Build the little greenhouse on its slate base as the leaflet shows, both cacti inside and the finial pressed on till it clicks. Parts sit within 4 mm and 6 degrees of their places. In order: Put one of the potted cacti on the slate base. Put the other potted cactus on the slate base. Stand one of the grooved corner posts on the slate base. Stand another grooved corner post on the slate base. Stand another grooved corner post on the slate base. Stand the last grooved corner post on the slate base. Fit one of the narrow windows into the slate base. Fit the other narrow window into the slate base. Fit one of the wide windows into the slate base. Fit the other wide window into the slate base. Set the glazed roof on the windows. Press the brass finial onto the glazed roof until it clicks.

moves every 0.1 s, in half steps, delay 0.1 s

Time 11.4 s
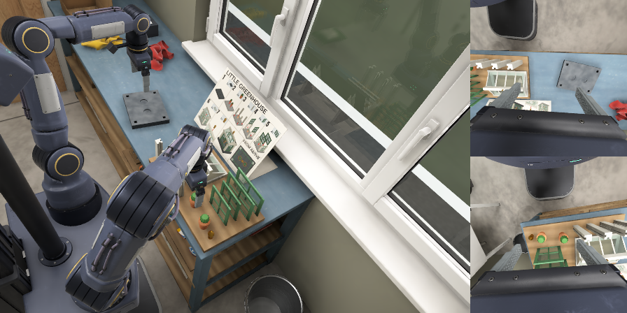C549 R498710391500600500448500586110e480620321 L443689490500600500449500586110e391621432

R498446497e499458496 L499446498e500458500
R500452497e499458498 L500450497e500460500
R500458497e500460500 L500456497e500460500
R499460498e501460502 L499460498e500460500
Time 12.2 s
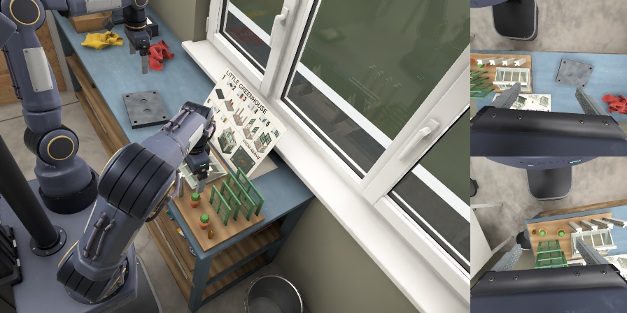C549 R498691391500600500448500586110e480602321 L443669490500600500449500586110e391603432

R500476497e501464504 L500476497e501464502
R499492496e502484503
hold
L498498497
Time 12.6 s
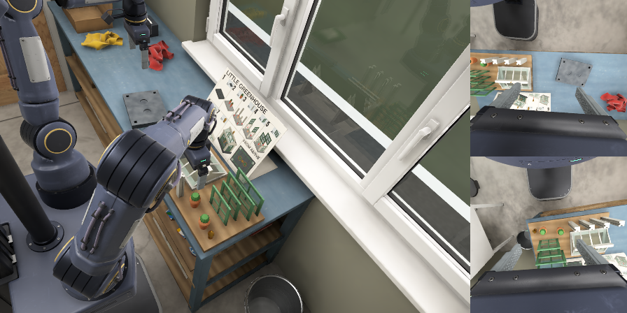C549 R498688391500600500448500586110e481597321 L444667490500600500448500586110e391598432

hold
hold
B500503497
B503514487
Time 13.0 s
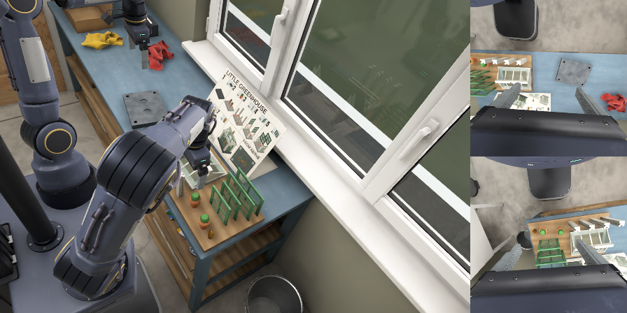C549 R498688390500600500449500586110e480597321 L444666490500600500449500586110e391598433

B506527474
B507535467
B506532470
B504520481
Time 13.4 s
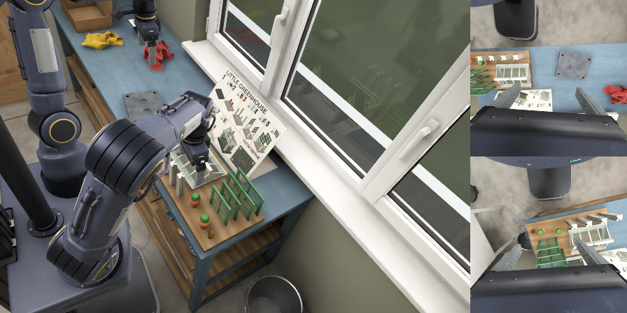C549 R497688397500600500456500590110e473597328 L451667500500600500456500590110e394599447

hold
hold
hold
hold
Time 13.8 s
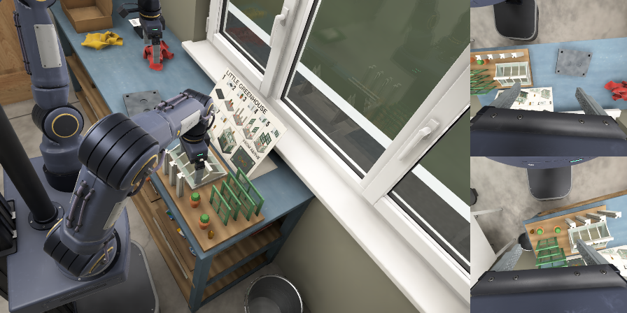C549 R497688395500600500457500590110e472597329 L453666500500600500458500591110e394598448

hold
hold
hold
R500498494 L500500494500500500460
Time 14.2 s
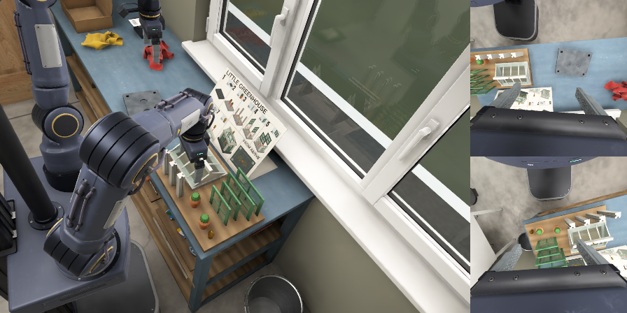C549 R497688396500600500457500590110e473597329 L452667501500600500457500590110e394598449

R507500479 L507512482500500500460
R516500459 L517526463500502500460
R526498432 L530540442500504500460
R534498414 L540552427500504500466
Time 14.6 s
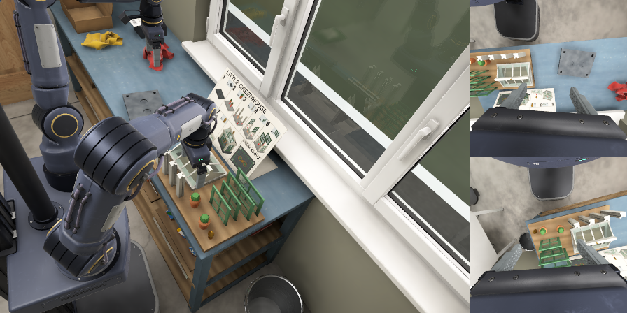C549 R501688388500600500457500590110e471597323 L456673494500600499459500591071e394598448

R538500407 L543558421501504499500
R539500406 L542560423501504499500
R538498404 L543562421500504500500
R538498404 L545562420500504500500
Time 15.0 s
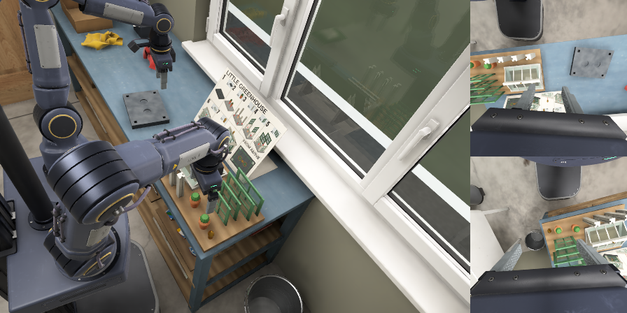C549 R509688368500600500457500590110e466597311 L466686477500600500461500592052e398599450

R538500404 L545562420499504499500
R539500406 L542560420499504499500
R539498406 L542560423500504500500
R539498406 L542562423500504500500
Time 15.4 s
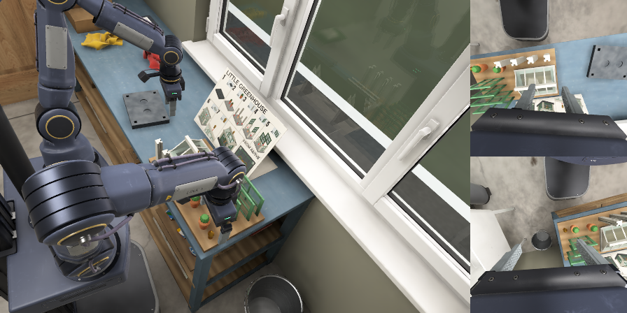C549 R518688347500600500457500590110e461597304 L476700459499600500464500593052e410601453

R538498407 L542562423499504499500
R538498404 L543562421500504497500
R538498404 L545560420500504497500
R536500411 L543560421500506500500
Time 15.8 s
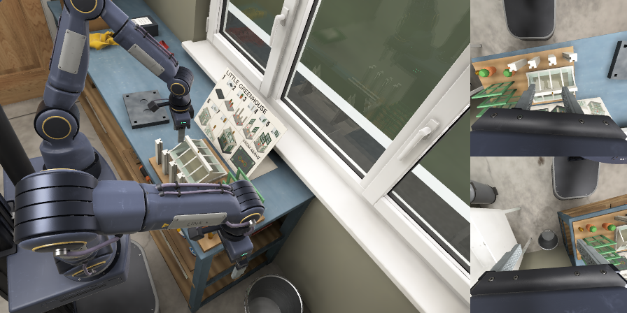C549 R527688326500600500457500590110e460597302 L486714442500600500467500594052e427605453

R529500430 L543562421
R519498451 L543562421499504499500
R507498473 L542562423499504499500
L542562426500504497500
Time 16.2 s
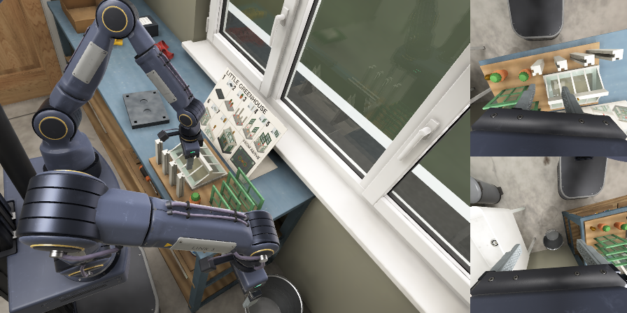C549 R532688315500600500457500590110e461598302 L496728425499600500470500595052e447613447

L540562427500504497500
L538562433500504500500
R499498501 L525558456e554546472
L509550480
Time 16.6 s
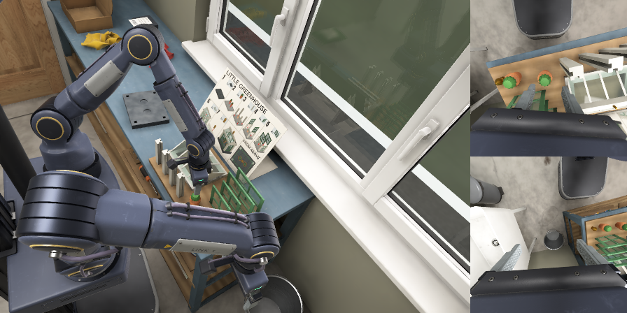C549 R532688315500600500457500590110e461598302 L504742411499600501472499596052e462623437

L499526499
hold
L499498501
hold
hold
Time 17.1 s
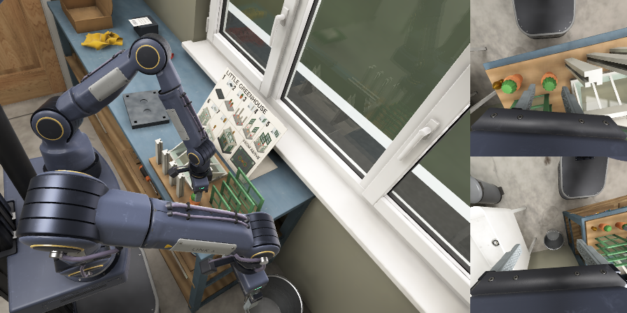C549 R532688315500600500457500590110e461598302 L504746410499600500472500596052e464625437

hold
R496498501 L496498501
R494496503
L496498501
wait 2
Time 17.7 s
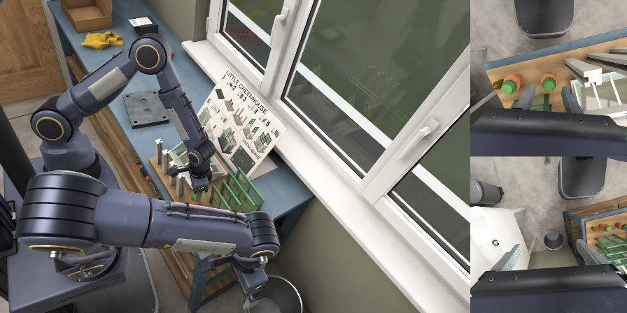C549 R532688315500600500457500590110e461598302 L504746411500600500472500596052e464625437

L499512501
L500528503499502499500
L500544503
L499552501
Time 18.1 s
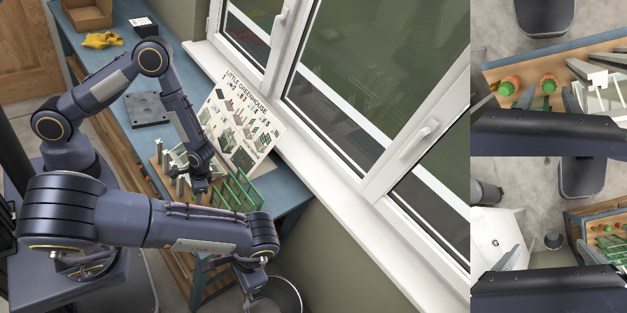C549 R532688315500600500457500590110e461598302 L504752411500600500473500596052e467628436

L497546500
L497534500
L499516501
hold
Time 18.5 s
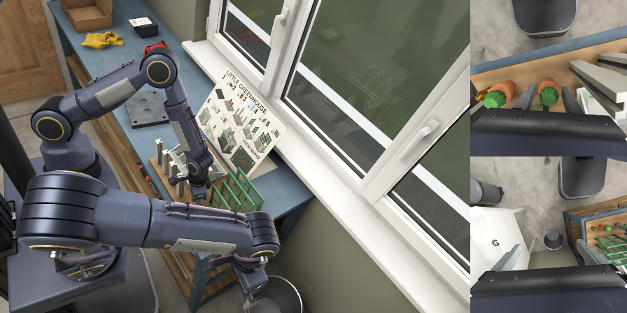C549 R532688315500600500457500590110e461598302 L504759411500600500473500596052e471634434

hold
L497498500500500500479
hold
hold
hold
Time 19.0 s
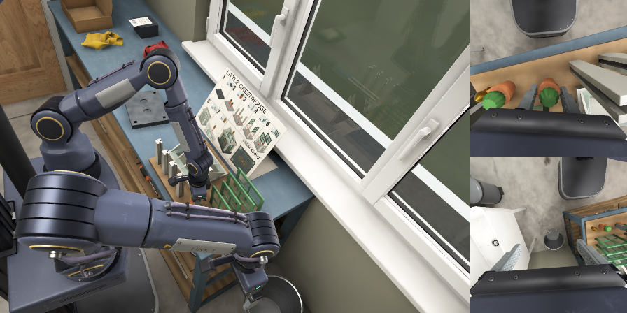C549 R532688315500600500457500590110e461598302 L504759411500600500473500596041e471634434

hold
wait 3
L499476501
L499450501
L497420500
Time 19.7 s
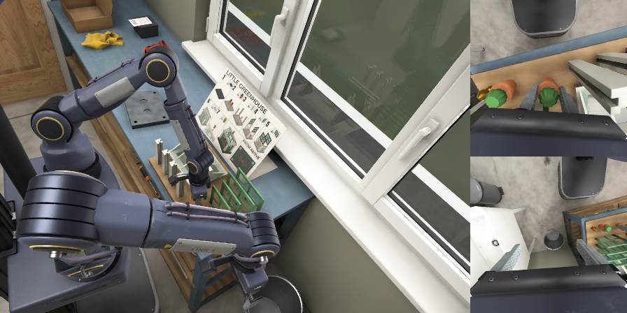C549 R532688315500600500457500590110e461598302 L504754411500600500473500596040e468630435

L496400501
L496392501
L496392504e442448523
L488392517e436450529
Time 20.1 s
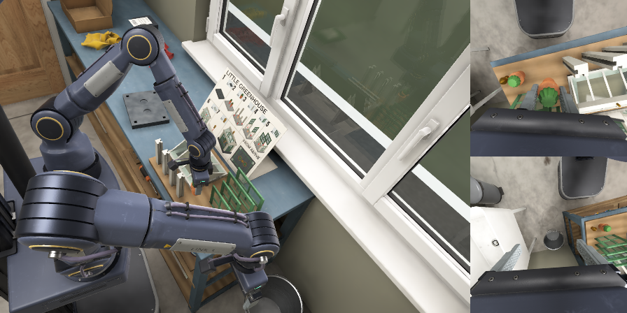C549 R532688315500600500457500590110e461598302 L504732411500600500473500596040e456617439

L480402537e430454532
L465432559e430464535
L454456581e429472542
L449488591e440484542
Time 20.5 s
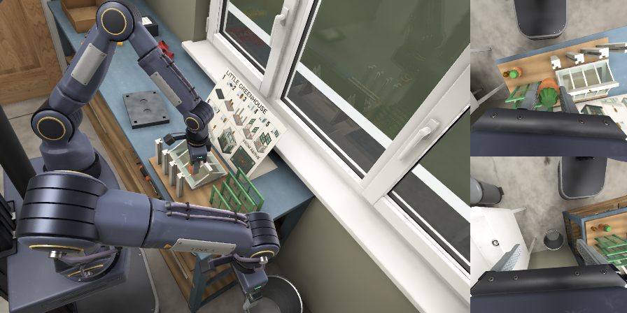C549 R532688315500600500457500590110e461598302 L497716423500600500473500596040e440608447

L449512594e451492539
L448522593e459498538
L447524594
L447526594
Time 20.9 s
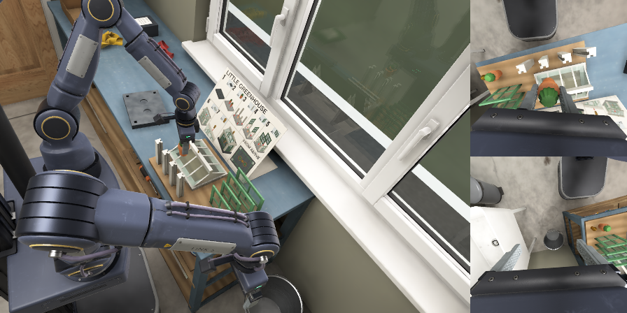C549 R532688315500600500457500590110e461597302 L486720444500600499473501596040e430608456

L448526596
L448524596
L448524593
L447526594
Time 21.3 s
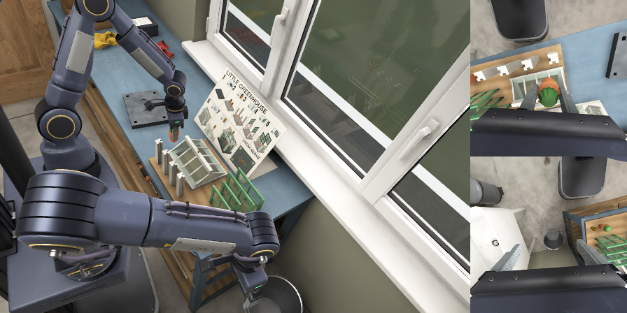C549 R532688315500600500457500590110e461597302 L475725465500600499473501596040e422609462

L448524593
L448524593
L448524593
L449524591
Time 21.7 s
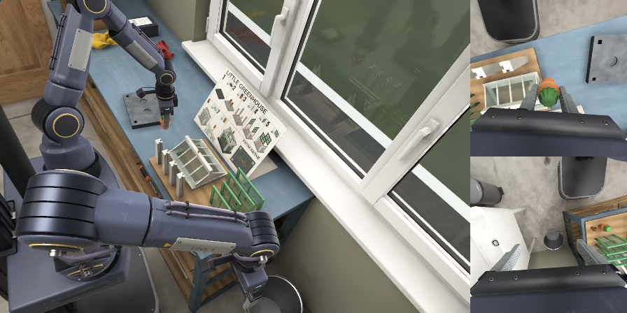C549 R532688315500600500457500590110e461597302 L464731486500600499473501596040e417612469

L447526594
L448526593
L448524593
L448524593
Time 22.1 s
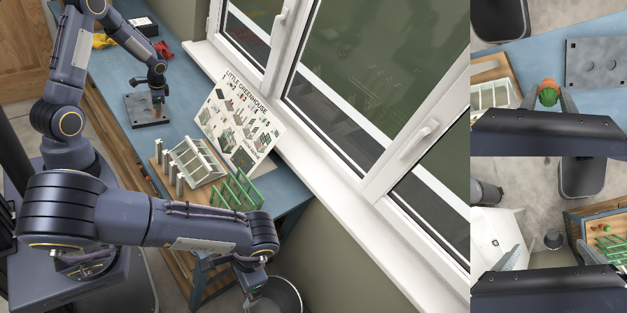C549 R532688315500600500457500590110e461597302 L453737507500600499473501596040e412618477

L449524591
L449524594e473544541
L449524591
L447526594
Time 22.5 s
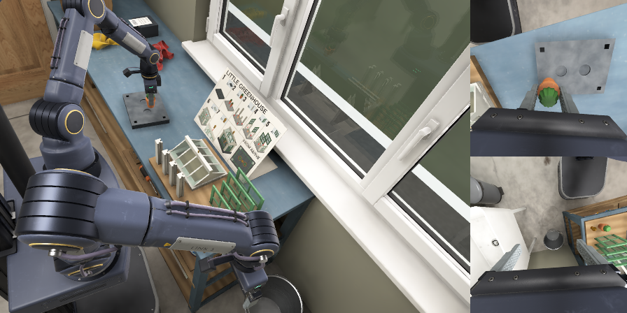C549 R532688315500600500457500590110e461597302 L442743527500600499473501596040e407628486

L451526590
L457532579
L465538562
L480540534
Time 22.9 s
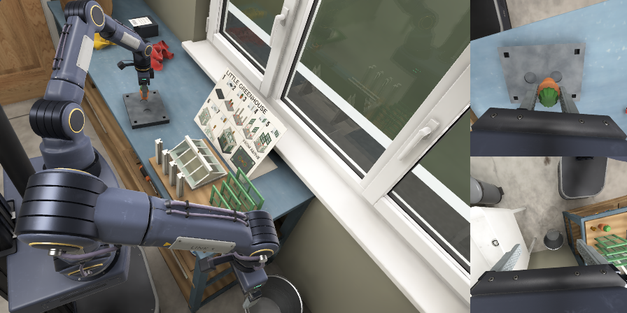C549 R532688315500600500457500590110e461597302 L433751545500600499473501596040e404641493

L493538510
L499522499
hold
hold
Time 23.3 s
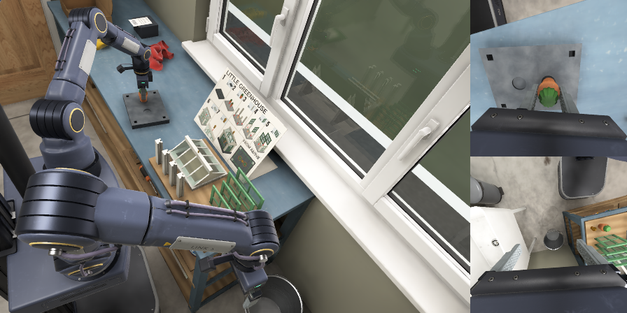C549 R532688315500600500457500590110e461597302 L432756546500600500473500596040e404645495

hold
hold
L501496496
L503496494
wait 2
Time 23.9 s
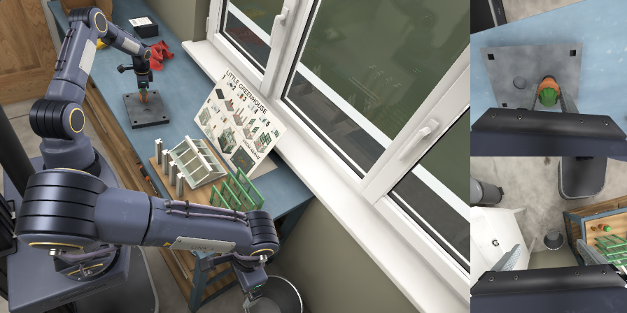C549 R532688315500600500457500590110e461597302 L432756546500600500473500596040e404645495

L499498499
hold
L499500499
L497504500
L496508501
L497508500
L499508499
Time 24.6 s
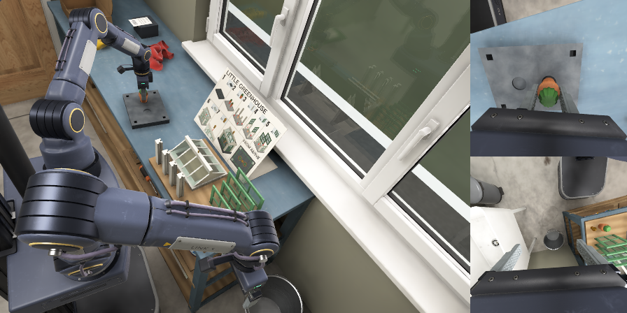C549 R532688315500600500457500590110e461597302 L432758546500600500473500596040e404646496

L499510499
L499508499
hold
hold
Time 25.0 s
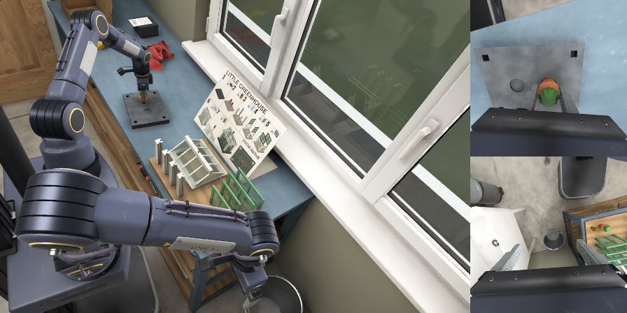C549 R532688315500600500457500590110e461597302 L432760546500600499473501596040e405647496

L499498499500500500512
hold
hold
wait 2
L500498497
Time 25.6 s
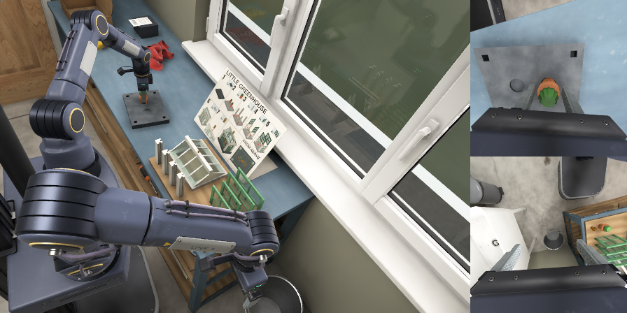C549 R532688315500600500457500590110e461597302 L432760546500600499473501596052e405647496

L500488497
L499466499
L500438494
L504414487
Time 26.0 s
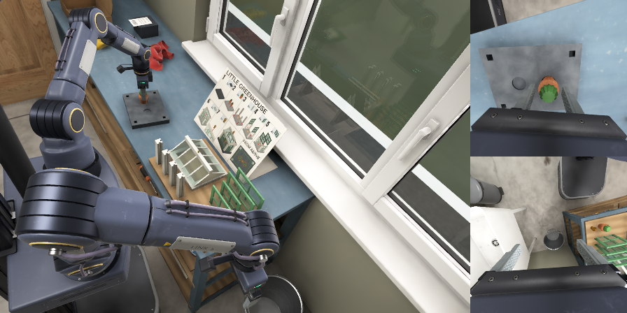C549 R532688316500600500457500590110e461597302 L432753546500600500473500596052e404642494

L513406470500502500500
L523414452500504500500
L533430434500506500500
L541454418500506500500
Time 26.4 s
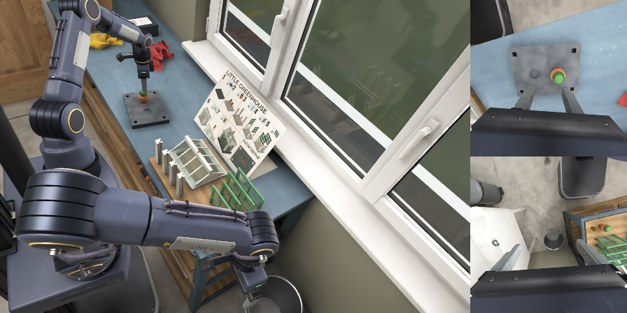C549 R532688315500600500457500590110e461597302 L437735537500600500476500597052e403627485

L546474410500508500500
L548486406499508499500
L546492407497508500500e512474475
L548496406499508501500e514478478
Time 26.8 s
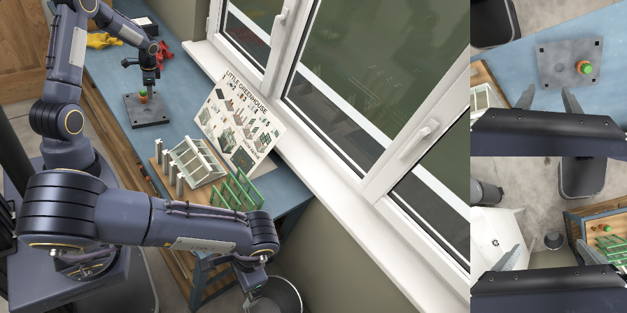C549 R532688315500600500457500590110e461597302 L447731516500600500482500598052e406618478

L549496407500508500500
L548494406500508500500
L548494406500508500500
L548496406499508499500
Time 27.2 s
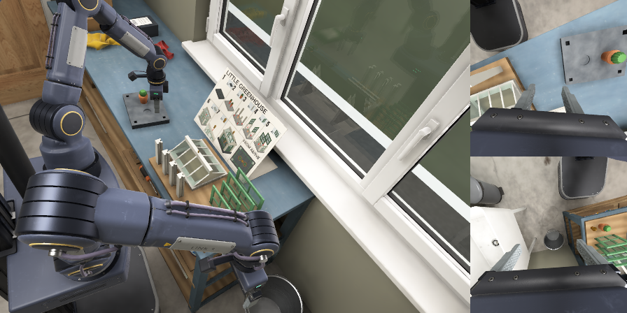C549 R532688315500600500457500590110e461597302 L458730496500600500488500599052e411613472

L548496406499508499500
L548494406500508500500
L546494407500508500500
L546496407499508499500
